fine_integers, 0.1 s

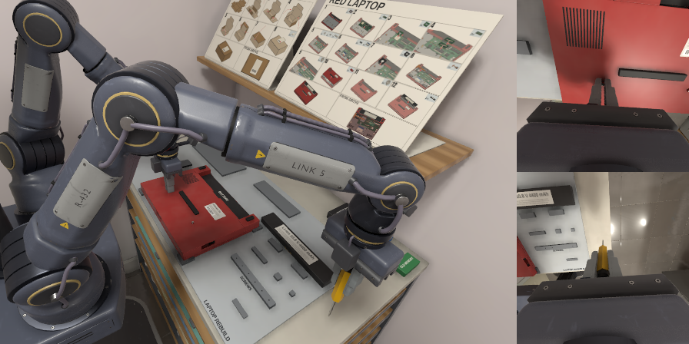R 464 -496 203, 1 0 -100, 1 -100 0, 16. L 368 87 54, 0 0 -100, 0 -100 0, 5. Base. Camera 134 -632 620, 53 64 -55, 81 -58 10
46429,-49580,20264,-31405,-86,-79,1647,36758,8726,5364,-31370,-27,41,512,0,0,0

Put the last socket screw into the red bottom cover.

46419,-49567,20295,-31410,-86,-79,14,36767,8728,5401,-31386,-28,8,1513,-4,-6,-1
